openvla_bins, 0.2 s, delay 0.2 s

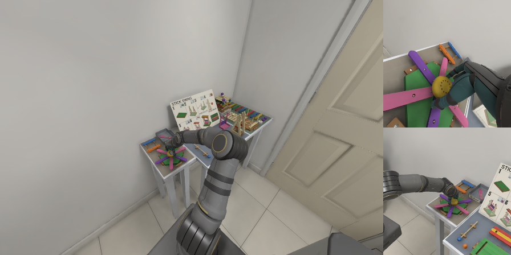R -135 162 821, 0 80 60, -74 -40 54, 43, tips 13 -1 105, 12 74 106, 5 37 54. Base. Camera 1440, 0 -80 -60

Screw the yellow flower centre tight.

127 127 130 128 128 128 151 128 129 128 128 128 128 128 128 130 128 128 128
